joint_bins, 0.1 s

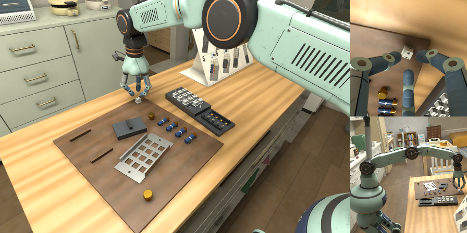R joints 1 63 37 0 68 104, 690 -13 58, 5 -1 -100, -25 -97 0, 27, tips 0 -21 146, 19 10 147, -19 11 146. Torso joints 262. Base. Camera 144 361 467, 52 -57 -63, -71 -70 4

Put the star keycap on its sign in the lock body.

128 129 128 128 127 128 48 128 128 128 128 128 128 128 128 128 128 128 128 128
